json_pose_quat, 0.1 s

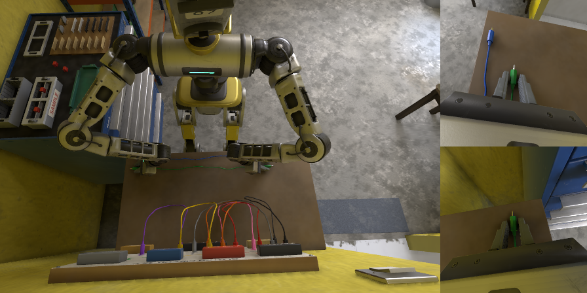R 302 -309 16, 9 -70 -70, -99 -13 0, 22. L 279 264 16, 3 71 -70, 100 -5 0, 22. Base. Camera 552 64 952, -36 -1 -93, -2 100 0
{"right": {"position": [0.302, -0.309, 0.016], "rotation": [0.255, 0.693, -0.610, 0.288], "gripper": 0.022}, "left": {"position": [0.279, 0.264, 0.016], "rotation": [0.266, -0.669, -0.636, -0.278], "gripper": 0.022}, "base": [0.000, 0.000, 0.000]}

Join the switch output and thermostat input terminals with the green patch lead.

{"right": {"position": [0.302, -0.309, 0.015], "gripper": 0.000}, "left": {"position": [0.279, 0.264, 0.014], "rotation": [0.265, -0.669, -0.637, -0.278], "gripper": 0.000}}
